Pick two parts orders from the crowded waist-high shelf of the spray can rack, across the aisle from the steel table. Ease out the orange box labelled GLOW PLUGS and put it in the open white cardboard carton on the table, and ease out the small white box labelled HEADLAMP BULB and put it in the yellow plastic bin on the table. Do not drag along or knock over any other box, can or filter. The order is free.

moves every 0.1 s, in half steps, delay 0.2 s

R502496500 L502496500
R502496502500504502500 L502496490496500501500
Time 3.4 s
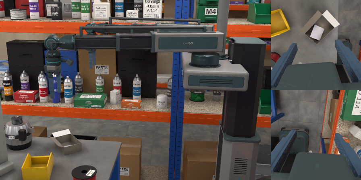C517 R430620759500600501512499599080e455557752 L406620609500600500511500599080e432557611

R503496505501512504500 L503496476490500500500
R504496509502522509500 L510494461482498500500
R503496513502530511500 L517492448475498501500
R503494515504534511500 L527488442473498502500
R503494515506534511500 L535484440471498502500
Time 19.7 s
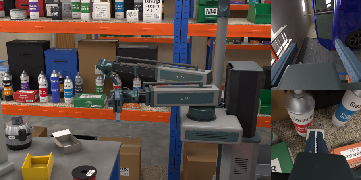C517 R465669825536573558585499448002e465623777 L482617552507490401501599490080e503623616

R502498498500500500540
R502498498500500500540
R502498500500500500540
R502498500500500500540
R502496498500500500540
R502496498502500500539
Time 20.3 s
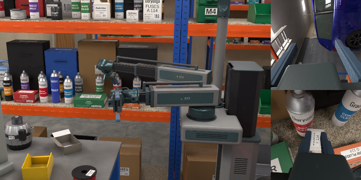C517 R465669825536573558586499448033e465623777 L482617552507490401501599490080e503623616

hold
hold
hold
hold
hold
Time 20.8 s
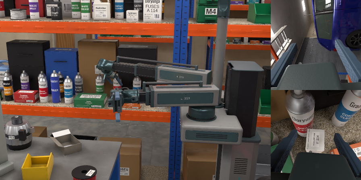C517 R465669825536573559586500448080e465623777 L482617552507490401501599490080e503623616

hold
R509498506
R515498514
R517498516
R514498511
R509498506
hold
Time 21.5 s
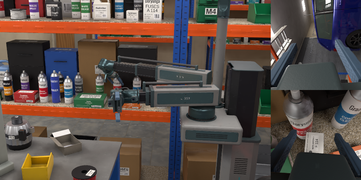C517 R467669828536573559585500448080e467623780 L482617552507490401501599490080e503623616

hold
hold
R502502498 L502502498
R502514498e500518500 L502516498e500518500
R502532498e500534500 L502532498e500534500
R502546498e502542502 L502546498e500542500
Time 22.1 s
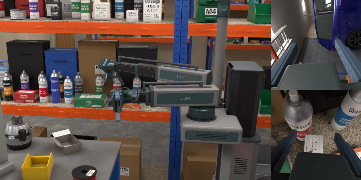C517 R468670828536573559586500448080e468625780 L482618552507489401501599489080e503625616

R502552500e503546505 L502552498e500546500
R502552500e503544505 L502552500e500544500
R502548500e502544502 L502548500e500544500
R502538498e499544496 L502538498e500544500
R500520498e499528496 L502520498e500528500
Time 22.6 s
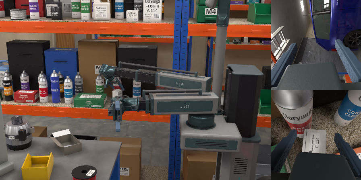C517 R468681828535574558586500448080e468635780 L482629552507491401501600491080e503635616

hold
hold
hold
hold
R502498498500500502496
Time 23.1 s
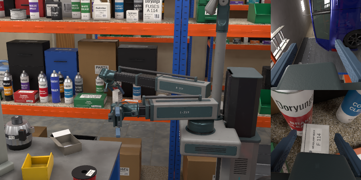C517 R468686828536573559585500448080e468641780 L482634552507489401501599489080e503641616

hold
R502496500500500500500
R502496500
R502496500500500500496
R502496498500500500496
R502496498500500500496
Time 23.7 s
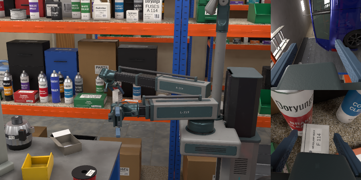C517 R468687828536573559586500448076e468641780 L482634552507489401501599489080e503641616

R502498498500500500496
R502498500500500500496
R502498500500500500496
R502496498500500500496
R502496498500500500496
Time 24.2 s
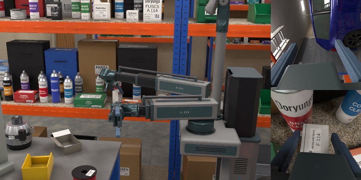C517 R468687828536573559586500448065e468641780 L482634552507489401501599489080e503641616

R500496498500500502496
R500498500500500502496
R502496500500500500496
R502496500500500500496
R502496498500500500496
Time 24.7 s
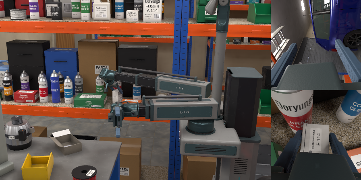C517 R468687828535573559585500448056e468641780 L482634552507489401501599489080e503641616

R502496498500500500496
R502498498500500500496
hold
R502498498500500500496
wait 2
R502496500 L502496498
R502488500e500490502 L502490498e500490500
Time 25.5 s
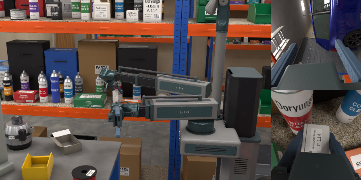C517 R468686828536573559586500448049e468641780 L482634552507489401501599489080e503641616

R502476498e500478500 L502476498e500478500
R502462498e500464500 L504462499e500464500
R500450498e498458498 L504452499e500458500
R500440500e497454495 L502442498e500454500
R502438498e497456495 L502440498e498456500
R502444498e500456498 L502446500e500456500
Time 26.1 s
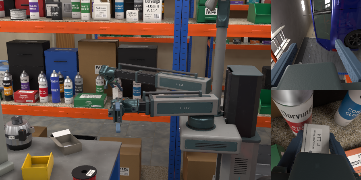C517 R468680828536572559585500448049e468634780 L482628552507489401501599489080e503634616

R502446498e500456500 L502448500e500456500
R502448500e500456500 L502450498e500456500
R502446500e500456500 L502450498e500456500
R502446500e500456500 L502450498e500456500
R502444498e500456498 L502448498e500456500
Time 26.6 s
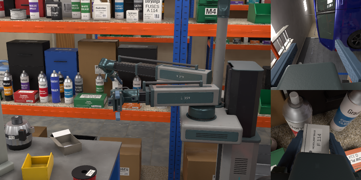C517 R468667828536572560585500448049e467621779 L482614552507488401501599488080e503621616

R502446498e500456498 L502448498e500456500
R502446498e500456498 L502448498e500456500
R502452498e502456502 L502454500e500456500
R502462498e503458505 L502464498e500458502
R502476500e503474505 L502478498e500474500
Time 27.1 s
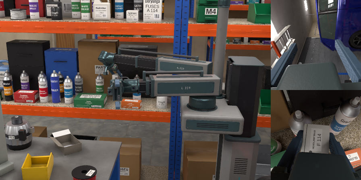C517 R468653828536571560585500448049e467606779 L482600552507488401501599488080e503606616

hold
hold
R502498498
hold
hold
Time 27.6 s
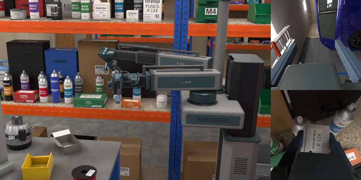C517 R468649828536573559585500448049e468603780 L482597552507489401501599490080e503603616

R500496473500498500500 L504492501498500500500
R495496446500496502500 L504484501494500501500
R489496418500494502500 L504478499492500500500
R487496401500494500500 L505474497490498500500
R484496392500492500500 L507472497488498499500
R482498394500488500500 L507472497488498499500
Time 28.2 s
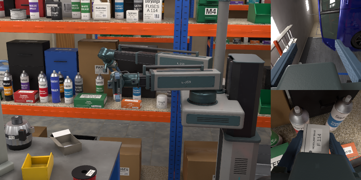C517 R466649815533573560587500451049e468603765 L482594552507485401501599485080e503603615

R478498395500482500500 L509470496488498499500
R473498396500478500500 L510470494486496499500
R469498397500474500500 L511472494488496499500
R467500397500472500500 L511472494488496499500
R467500397498472500500 L512472492488496499500
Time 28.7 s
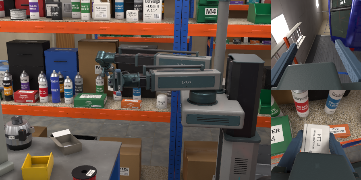C517 R460649787524572565594500465049e470603738 L483587551509474404503596474080e503603613

R467498397498472500500 L512472492488496499500
R467498397500470502500 L514470493488496499500
R469498397500470502500 L516472491486494499500
R470498395500472500500 L516472491486494497500
R468498395500472500500 L514472493488494497500
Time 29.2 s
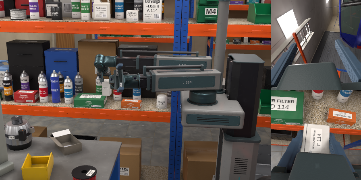C517 R451649761507573568599500489049e472603717 L486581549512464407505593464080e503603611

R467498397498472500500 L516472493488494499500
R467498397498470500500 L518472492488494499500
R468498395498470502500 L518474492488494497500
R468498395498470502500 L516474491488494497500
R468498395498472500500 L516474493488492497500
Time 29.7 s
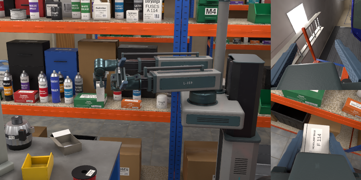C517 R442649729487572568598500519049e475603689 L490574547517452414509588453080e505603605

R468498395500472500500 L518474494488492497500
R468498395500470500500 L518474494486494497500
R468498395500470502500 L517474496486494497500
R468498395500472502500 L517476496488492497500
R468498395500472500500 L517476496488492497500
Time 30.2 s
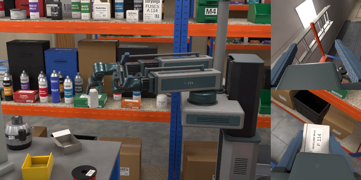C517 R434649703471572563591500542049e476603672 L493568545520443420514582445080e505603601

R470498395500470500500 L515476495488494497500
R470498395498470500500 L515476497488494497500
R470498395498470500500 L516478499488494497500
R468498393500470500500 L516478499489492496500
R468498393500472502500 L515478499487492495500
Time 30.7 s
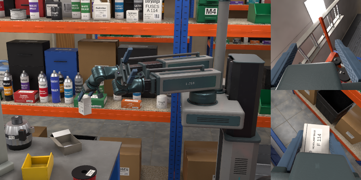C517 R425649674455572552576500565049e476603653 L497562543523434428520575438080e507603596

R468498393498472502500 L514478501488494497500
R470498393498470500500 L512478503488494497500
R470496393500470500500 L512478503489494496500
R470496393500470502500 L512480503489494496500
R470496393500472502500 L511480504489494496500
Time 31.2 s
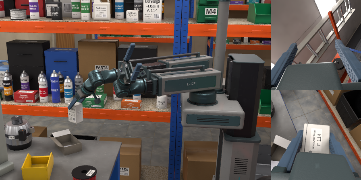C517 R417649644443573538556500583049e474603635 L500557543525426437527568431080e508603592

R472498394500472500500 L509480508489494496500
R470498393500470500500 L509480508489496496500
R470498391498470502500 L506482510487496495500
R472496392498470502500 L506482510489496496500
R472496392500470500500 L504482511489496496500
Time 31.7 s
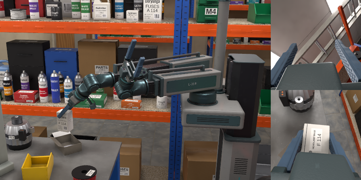C517 R408649612434573520529500596049e468603614 L502552544524418448534558426080e510603587

R472496394500470500500 L503482513489496496500
R472496394498470500500 L501484515489496494500
R472496392498470502500 L501484516489496494500
R472496392500472502500 L498484518487498495500
R474496394500472500500 L498484520489498496500
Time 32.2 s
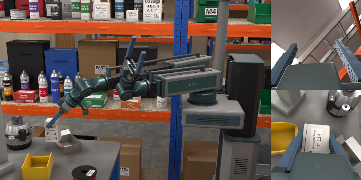C517 R401649585431573503504500600049e463603600 L502549546522413456539549422080e511603585

R477496407500474500500 L496486518491498496500
R480494422498478500500 L498488518491500496500
R488496444498484502500 L499492514493500496500
R494496462500490502500 L500494510
R499494484500494500500 L501494506498500500500
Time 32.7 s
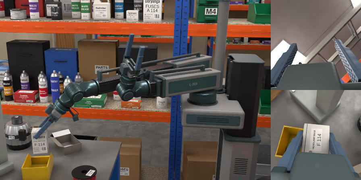C517 R394649558433573487480500598049e454603584 L501546550518408465543540419080e512603584

R501496496
L503496503
hold
hold
hold
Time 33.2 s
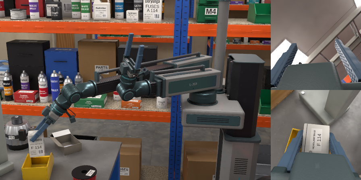C517 R393649552434573483475500597049e453603581 L500546551518407466543538418080e512603584

L503498505
R503494505
L505496505
hold
R502496500
hold
R502500500 L502502502
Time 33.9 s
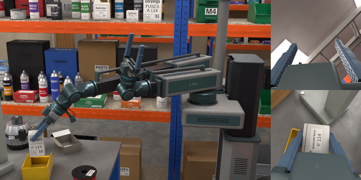C517 R393649553433573483475500597049e453603582 L500546552518407466543538418080e512603585

R503512503e502518500 L503514503e500518498
R503528503e502532500 L503530503e500532498
R502542502e498542500 L503544503e500542500
R502552500e495544497 L502554502e497544503
R502552502e495544497 L503554503e497544503
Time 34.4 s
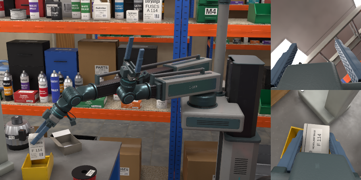C517 R393655553434573483475500597049e453609582 L500552552518408466543538418080e512609585

R502548502e496544499 L503552503e500544500
R503546503e498544500 L504550501e500544500
R504544501e502544498 L504548501e500544498
R502534500e506544499 L503538503e503544495
R502518502e506528501 L503522503e503528495
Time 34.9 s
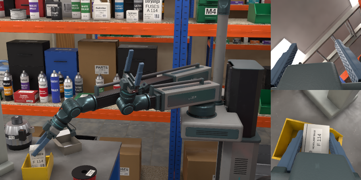C517 R393667553435574483475500597049e452619581 L500563551518408465543539419080e511619585

hold
hold
L502496502
hold
R502496500500500500512
hold
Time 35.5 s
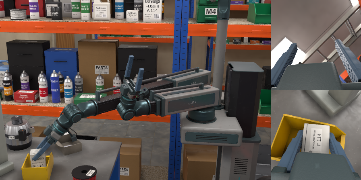C517 R393671553433573483475500597049e453625582 L500568552518407467543538418080e512625585

hold
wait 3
R502492502 L503494503
R502482502e500486500 L503482503e500486498
R502466502e500470500 L503466503e500470498
R502450502e502460500 L503452503e501460496
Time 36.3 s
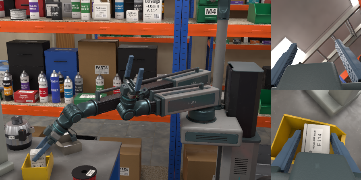C517 R393671553433573483475500597061e453625581 L500568552518407466543538418080e512625585

R503444503e504454501 L503446503e501454496
R504448501e502456500 L502450502e500456498
R502460500e498464498 L502460502e498464500
R502478500 L503478503
hold
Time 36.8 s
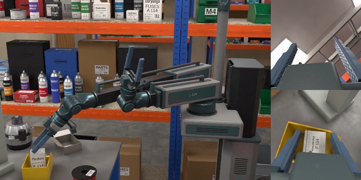C517 R393660553433572483475500597061e453614582 L500557552518407467543538418080e512614585

hold
R502496502
hold
R503496503500500500519 L504496501
R525496507 L507496495500498500500
R550496515 L512498490500496500500
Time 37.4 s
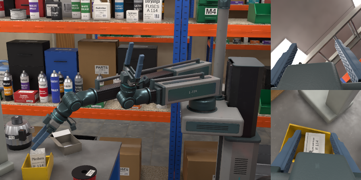C517 R393658553433573483475500597061e453612582 L500555552518407466543538418080e512612585

R572496534 L515496489500496500500
R582498557500502498500 L514496491498496500500
R572502581501504496500 L509496498
R555506598501506494500 L501498506500500500500
R543508605501506494500 L494498511500504500500
